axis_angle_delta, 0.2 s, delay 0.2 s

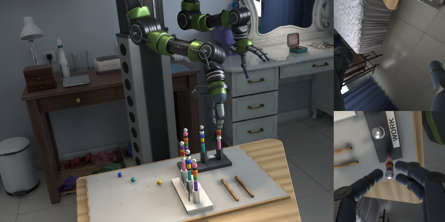R 627 -189 170, -1 0 -100, -87 50 1, 19, tips 0 -19 146, 12 17 146, -12 17 147. L 438 224 246, 66 0 -76, -75 6 -65, 126, tips 0 75 145, 12 -74 147, -12 -74 147. Base. Camera 1452 -957 670, -77 52 -37, 59 81 -9

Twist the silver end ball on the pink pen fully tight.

right position: 0.1 -0.1 0.1; rotation: -0.01 -0.08 1.00 10.0; gripper: 1.9; thumb: 0.0 0.0 0.0; index: 0.0 0.0 0.0; middle: 0.0 0.0 -0.1
left position: 0.0 0.0 0.0; rotation: 0.15 0.98 0.14 0.1
base: 0.0 0.0 0.0
